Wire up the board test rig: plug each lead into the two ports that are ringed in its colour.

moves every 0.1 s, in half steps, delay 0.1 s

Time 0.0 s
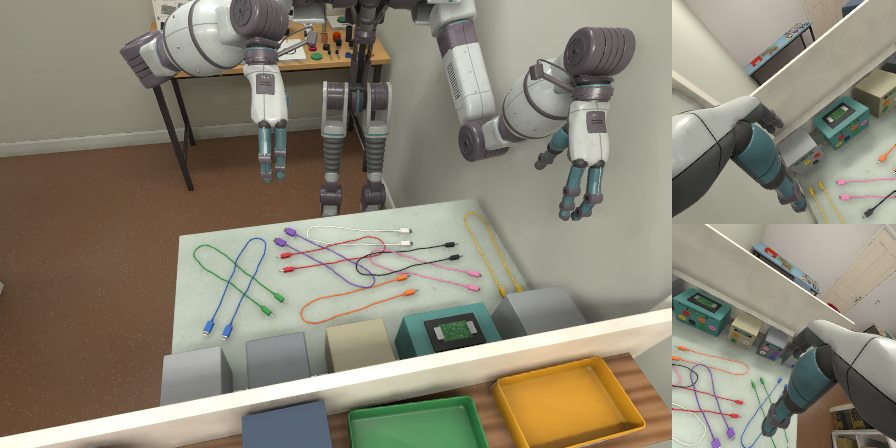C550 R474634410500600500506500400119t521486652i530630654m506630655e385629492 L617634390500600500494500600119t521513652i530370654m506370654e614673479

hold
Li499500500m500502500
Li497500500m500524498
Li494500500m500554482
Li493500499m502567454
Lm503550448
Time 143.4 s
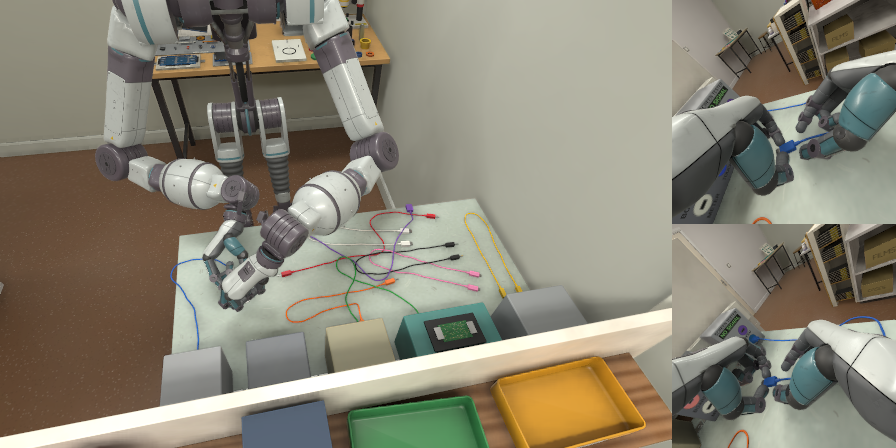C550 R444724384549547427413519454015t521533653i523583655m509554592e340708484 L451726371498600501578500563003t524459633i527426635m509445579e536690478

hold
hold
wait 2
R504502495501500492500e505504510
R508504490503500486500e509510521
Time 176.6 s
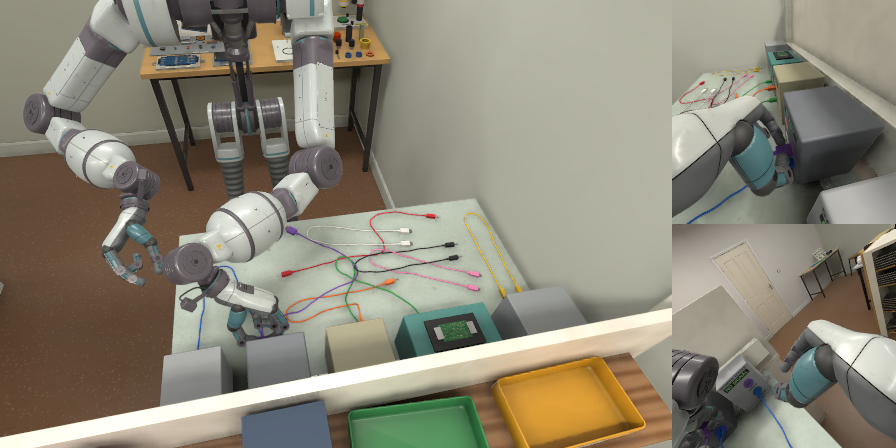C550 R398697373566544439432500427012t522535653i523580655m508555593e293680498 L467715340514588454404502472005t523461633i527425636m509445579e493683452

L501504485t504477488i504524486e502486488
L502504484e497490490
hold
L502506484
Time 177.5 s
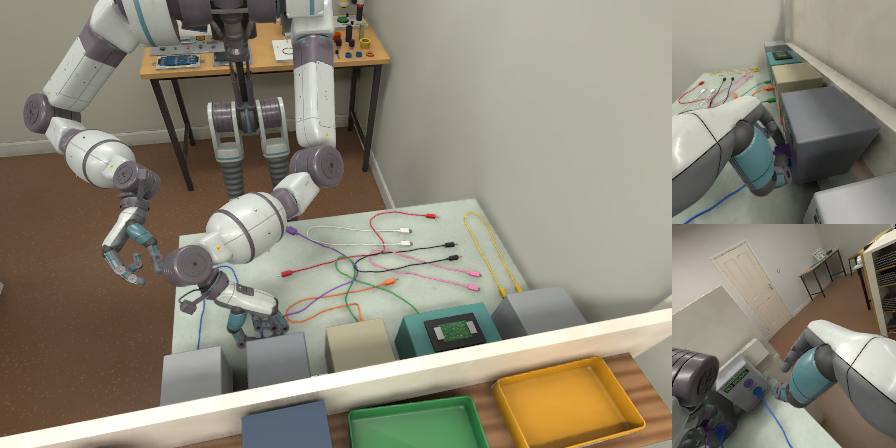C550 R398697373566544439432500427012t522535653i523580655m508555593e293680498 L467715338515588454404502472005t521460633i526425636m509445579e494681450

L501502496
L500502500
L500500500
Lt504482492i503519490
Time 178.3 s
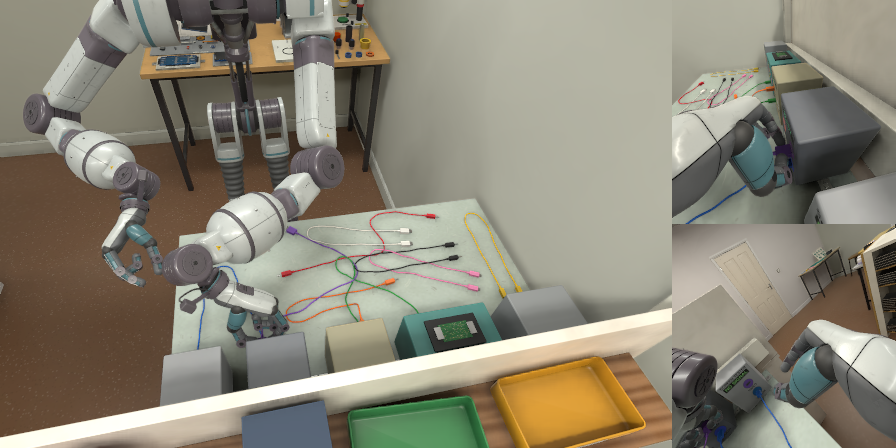C550 R398698372566544439432500427012t522535653i523580655m508555593e293680498 L467715339514588455404501473006t521461633i527424637m509445579e494681451

Lt500501500i500499500
Lt500503500i500497500
Lt501508501i499492499m500501504
Lt502508500i499492498m500500507
L500500500t502503500i499496499m500500507
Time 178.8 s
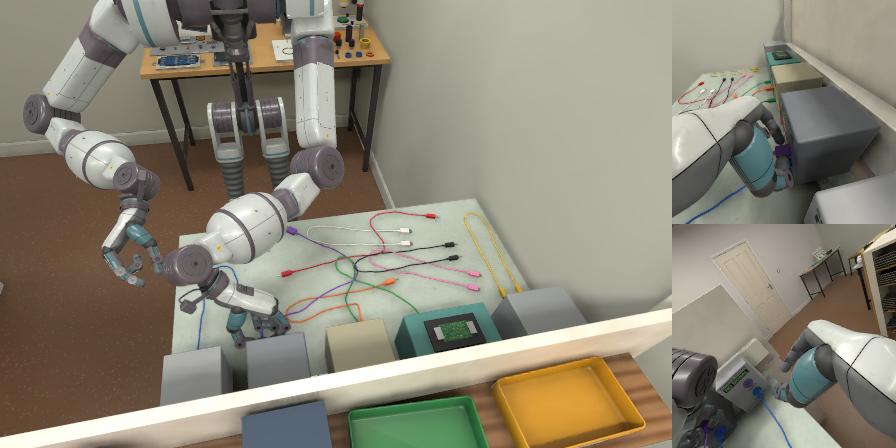C550 R398698372566544439432500427012t522535653i523580655m508555593e293680498 L467715339514588455404502473014t522467633i526419636m509445581e494681451

Lt502499500m500500508
Lt501497500i500501500m500500506
Li500501500m500501505
hold
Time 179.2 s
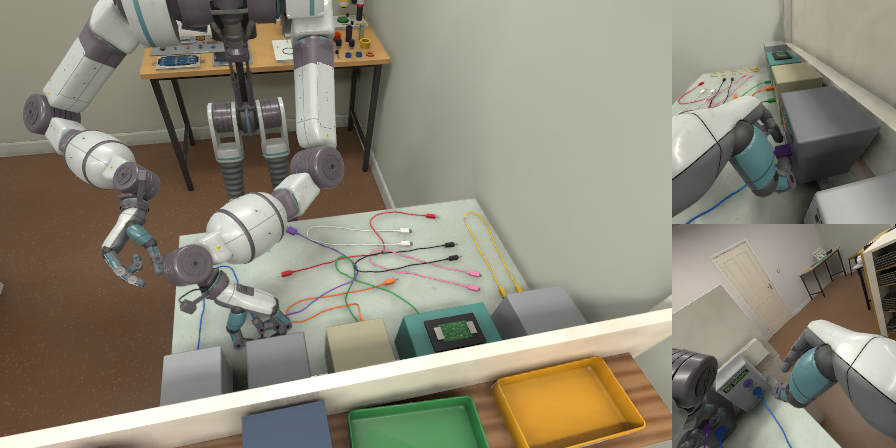C550 R398698372566544439432500427012t522535653i523580655m508555593e293680498 L467715339514588455404502473016t524467633i525416635m509445591e494681451

hold
L495482513t500498500i500503500m499500501
L492462527t501499499i501503499e478532526
L492450538502510501500t501492497i501509496m500500498e474550546
L496460545506522500500t500499500i500501500m500499500e489554553
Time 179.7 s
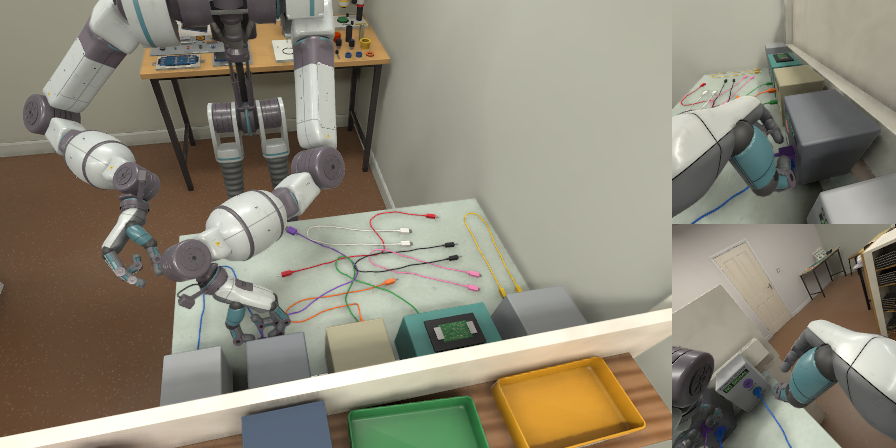C550 R398698372566544439432500427012t522535653i523580655m508555593e293680498 L466711341514588454404501473012t524465633i526419635m508446593e493683452

L501468548506532500500t500498500i500503500e528542551
L508488552508536501500t501493498i501506498m500500497e556536551
L514506554508540501500t500501501i500498501m500500501e572532553
L515512552508540501500e576526554
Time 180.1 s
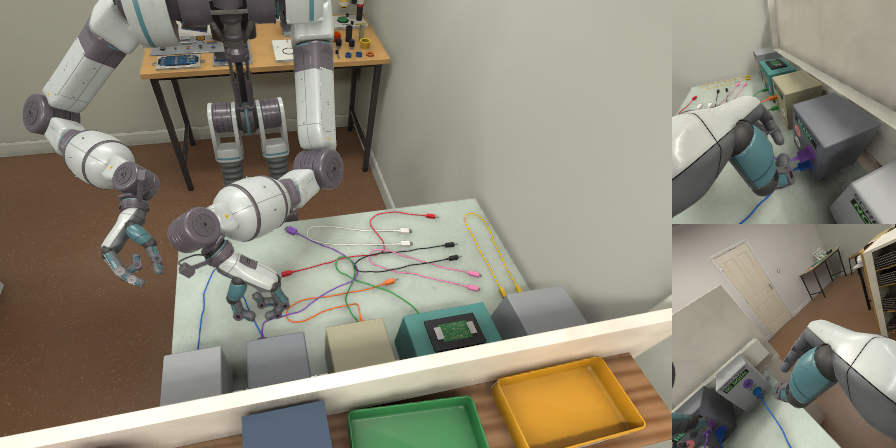C550 R398698372566544439432500427012t522535653i523580655m508555593e293680498 L466705351505590457400501492006t524461632i527424634m508445592e496692463

L514514554509540499500e574522553
L514516554509538499500e574518553
L515518552509540499500e566520559
L515518551509540499500e559518560
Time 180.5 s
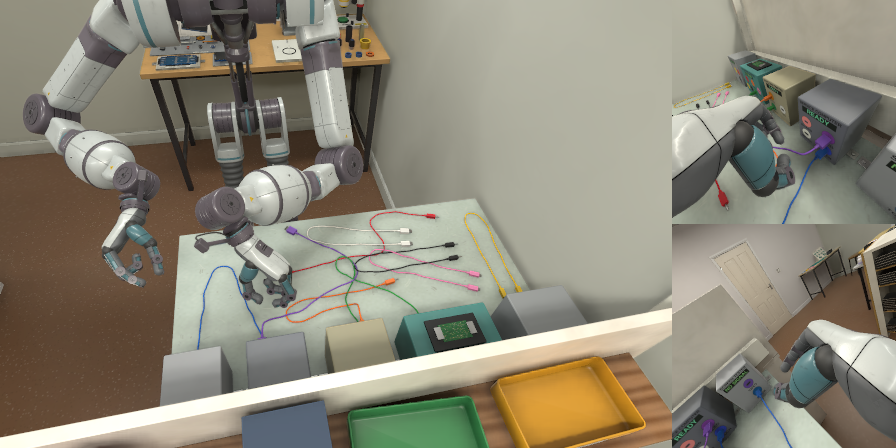C550 R398698372566544439432500427012t522535653i523580655m508555593e293680498 L468708361494592462402502519010t524463633i526420635m508445593e512697473

L515520551509540499500e561512559
L518520549509538499500e568504553
L516520549509538499500e571498550
L515518551508538496500e572494548
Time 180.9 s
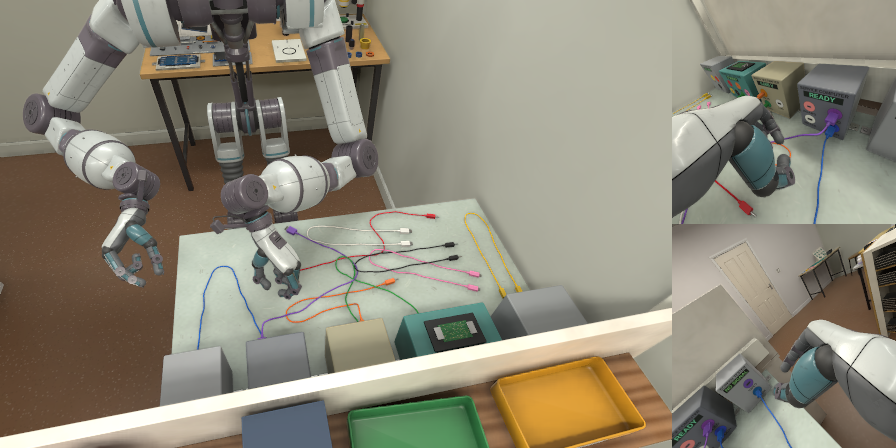C550 R398698372566544439432500427012t522535653i523580655m508555593e293680498 L471712372486594470411501545010t524463633i526420635m508445593e524700485

L513520550508540496500e571490550
L513520550508540496500e571486550
L514522548508540496500e570482547
L514526548506538496500e568478547
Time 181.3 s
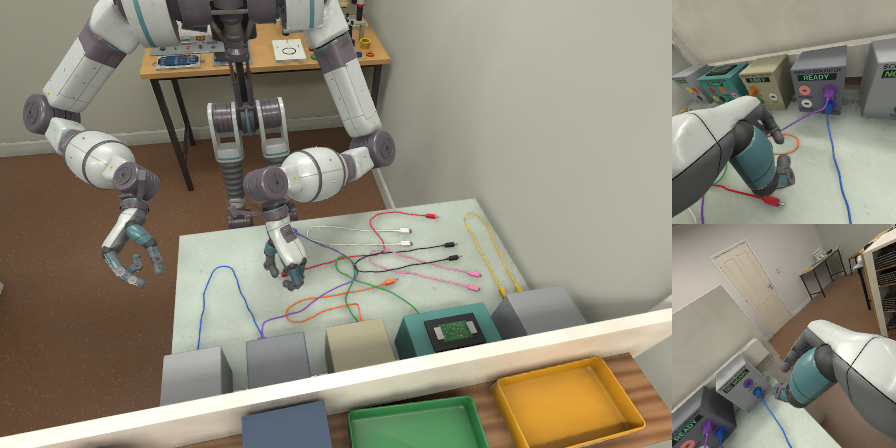C550 R398698372566544439432500427012t522535653i523580655m508555593e293680498 L474716382483596480427501568010t524464633i526420635m508445593e538698494

L515528546506538496500
L513528545506538496500
L512534543506538496500
L511536540504536495500
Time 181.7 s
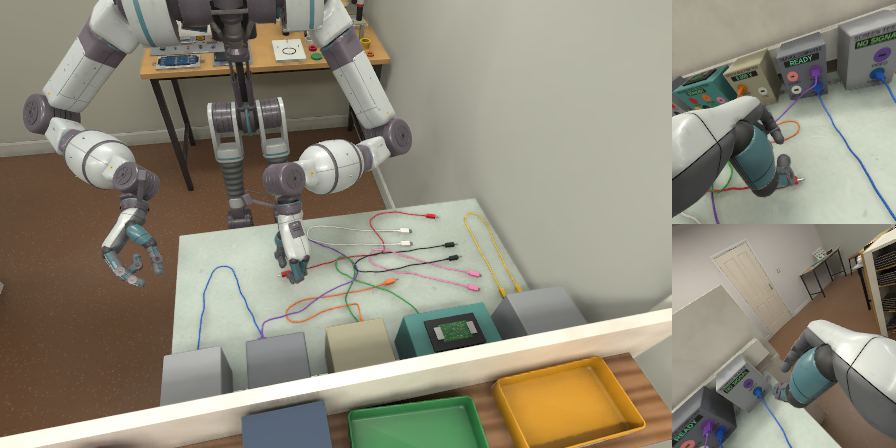C550 R398698372566544439432500427012t522535653i523580655m508555593e293680498 L476721392483598488447501585010t524464633i526420635m508445593e551693503

L510536536503526497500
L508534529503516499500
L504524518
L504512508e511494506
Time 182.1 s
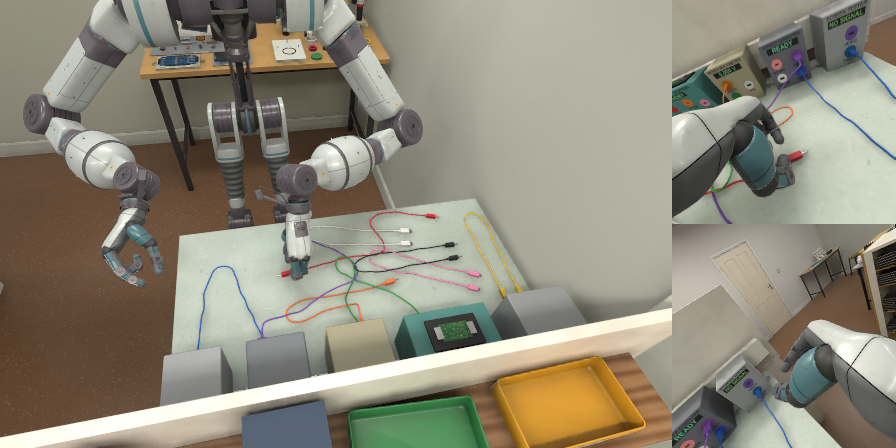C550 R398698372566544439432500427012t522535653i523580655m508555593e293680498 L478728399484599494464500593010t524464633i526420635m508445593e559689511

hold
hold
hold
hold
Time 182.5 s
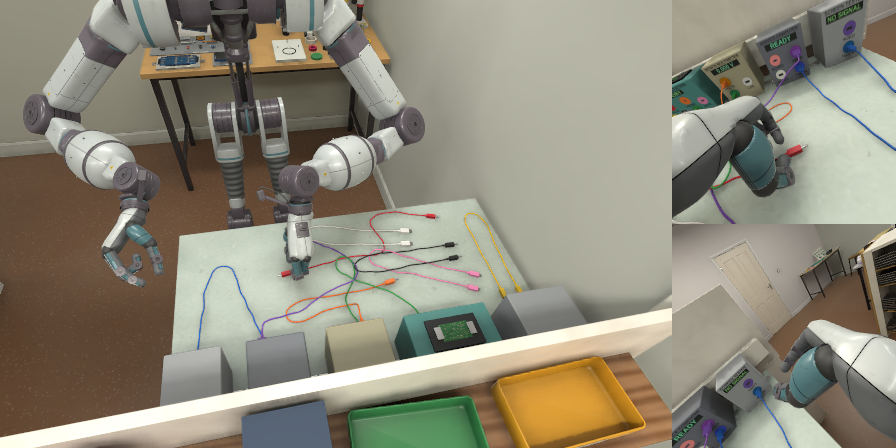C550 R398698372566544439432500427012t522535653i523580655m508555593e293680498 L479730400484598494465500594010t524464633i526420635m508445593e560689512

L491508495
L483516489
L481526489
L486528491
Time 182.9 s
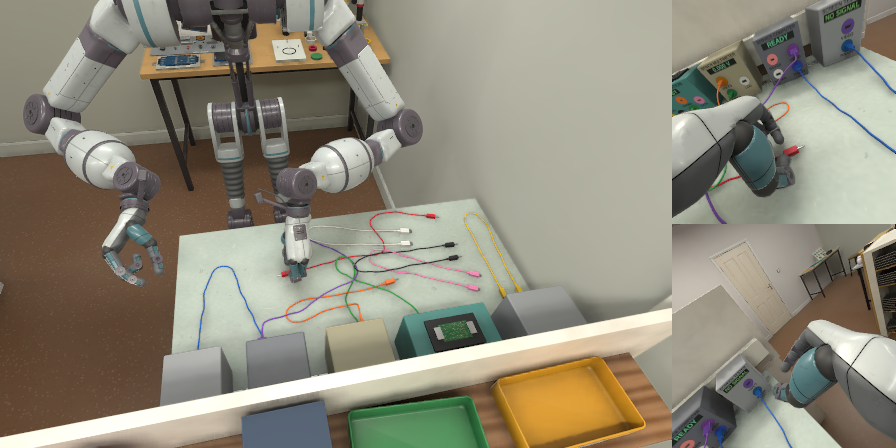C550 R398698372566544439432500427012t522535653i523580655m508555593e293680498 L477732399484598494465500594010t524464633i526420635m508445593e559690511

L495528496
L498522499
L499512502
hold
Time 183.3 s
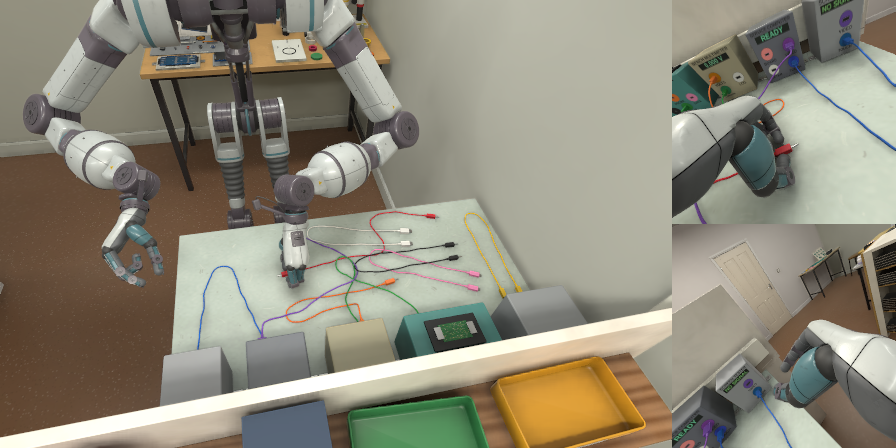C550 R398698372566544439432500427012t522535653i523580655m508555593e293680498 L475736398484598494465500594010t524464633i526420635m508445593e556692511

hold
Lt500498500i500501500
Lt500495500i500505500
hold
hold
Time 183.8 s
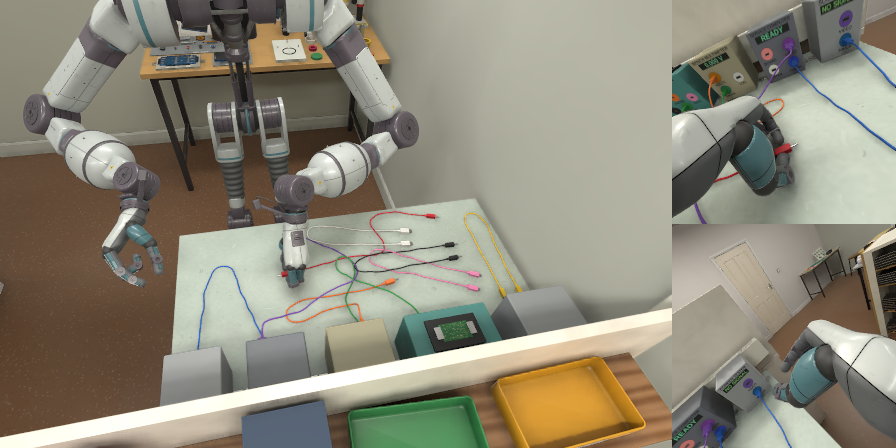C550 R398698372566544439432500427012t522535653i523580655m508555593e293680498 L475737398484598494465500594006t524460633i526422635m508445593e556692511

Li501504501
hold
Lt500499501i501504501
Lt500497501i500504501
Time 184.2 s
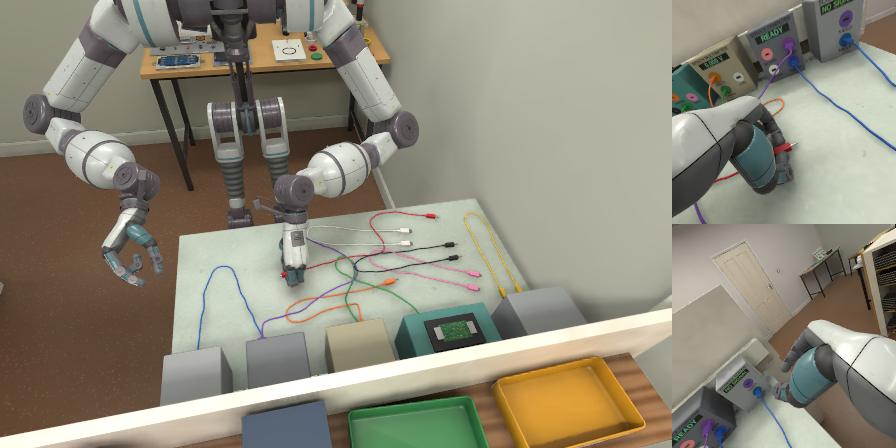C550 R398698372566544439432500427012t522535653i523580655m508555593e293680498 L475737398484598494465500594001t524458633i527427635m508445593e556692511

Lt500501500i500502500
L500506500t500499499i500501499m500500499
Lt500497498i500503497m500500496
Lt501494498i501505497
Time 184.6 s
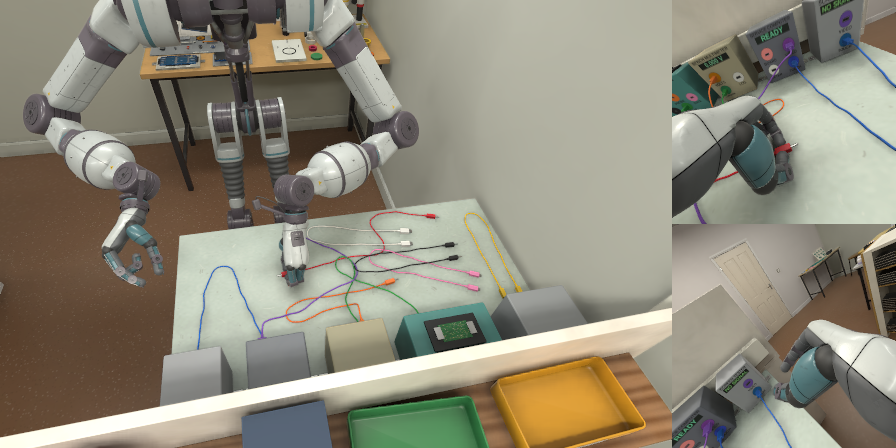C550 R398698372566544439432500427012t522535653i523580655m508555593e293680498 L475737398484598494465500594001t524458632i527428635m508445592e556692511

Lm500500496
Lm500500496
Lm500500496
Li500506499m500500496
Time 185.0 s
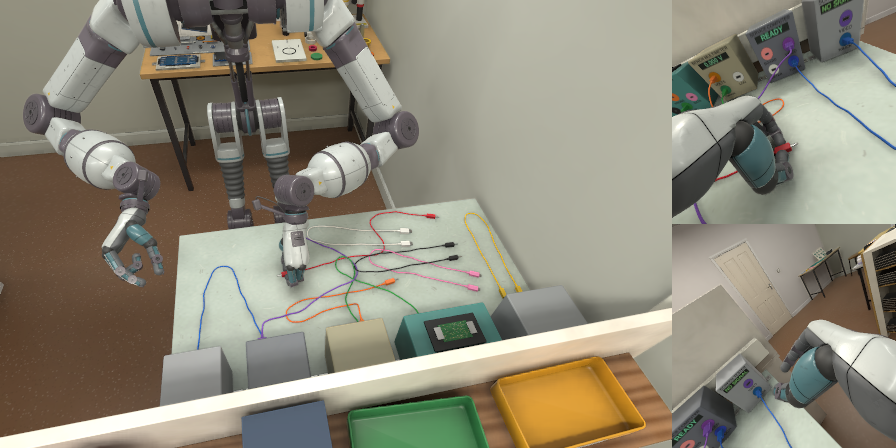C550 R398698372566544439432500427012t522535653i523580655m508555593e293680498 L475737398484598494465500594000t525456632i528429634m508445587e556692511

hold
Lm500500496
L500496500
L499480502i501505497m500500496
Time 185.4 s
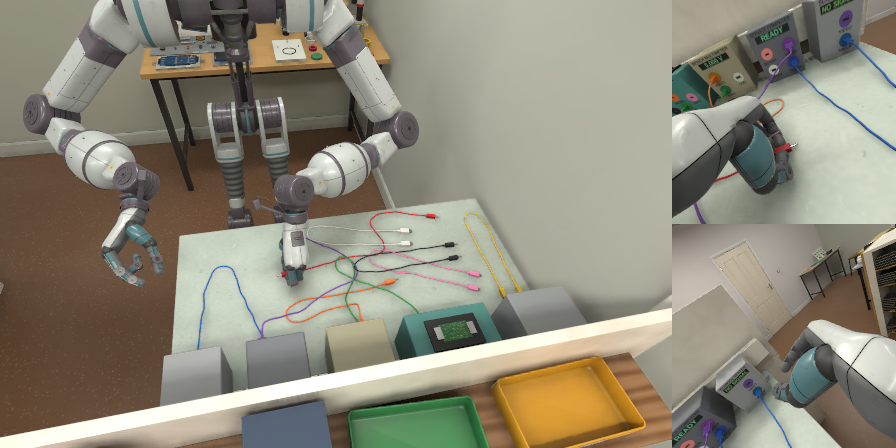C550 R398698372566544439432500427012t522535653i523580655m508555593e293680498 L475737398484598494465500594000t524457632i527429635m509445582e556692511

L504460506500504500500t500493498i501507497m500499497
L514442514500510500500t500495499i501505498e535470498
L523440524500520500500t500497500i500503499e555452506
L527440529500530500500t501497499i501503498m500500501
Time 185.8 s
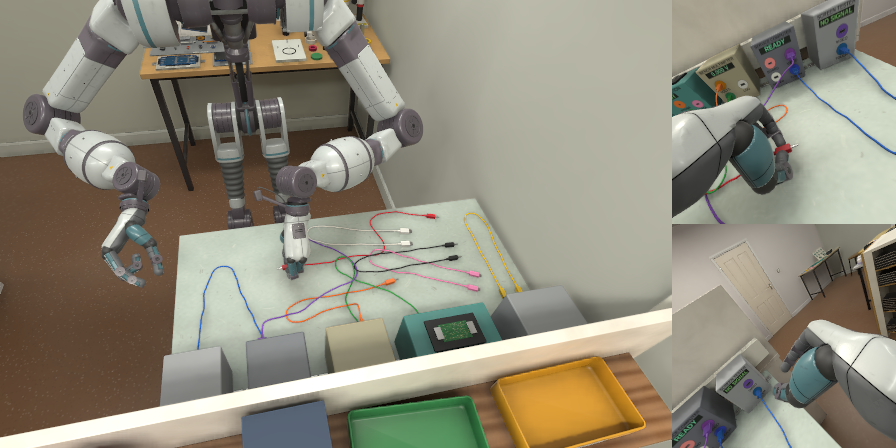C550 R398698372566544439432500427012t522535653i523580655m508555593e293680498 L477728400484598494469500595000t524457633i527429636m509444579e559690510

L530444533502538501500i501504498
L532448533501542503500t501495498i501505498
L534448534501542503500i501506497m500500499
L535450537501540503500t501494498
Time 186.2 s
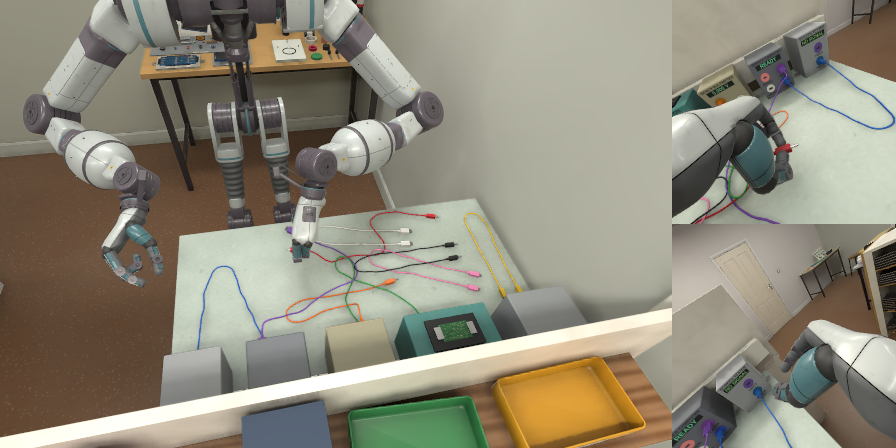C550 R398698372566544439432500427012t522535653i523580655m508555593e293680498 L483717407483599499495501600000t524457633i527429636m508444580e573677514

L535450539501540503500t501493497i501507496
L535450537501542503500
L536450535501542503500
L539452534501542503500
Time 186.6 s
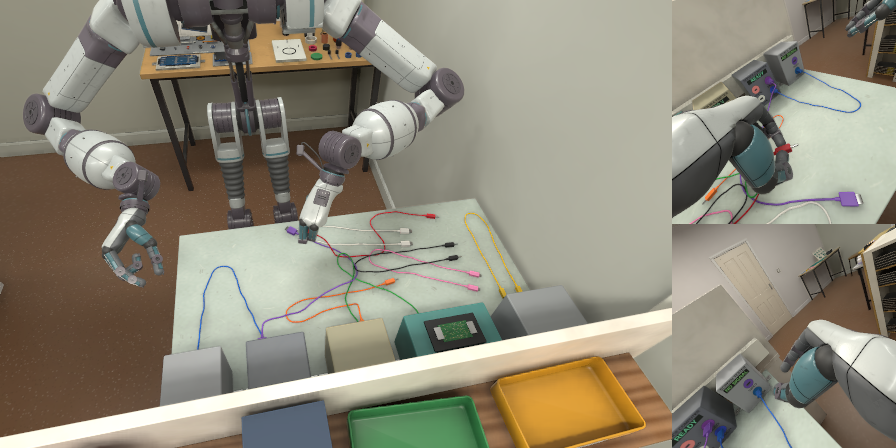C550 R398698372566544439432500427012t522535653i523580655m508555593e293680498 L489707415484599503523501597000t524457633i527429635m509444579e586661520

L542458535501540503500
L547460535501540503500
L552468532502542501500
L557472530502542501500
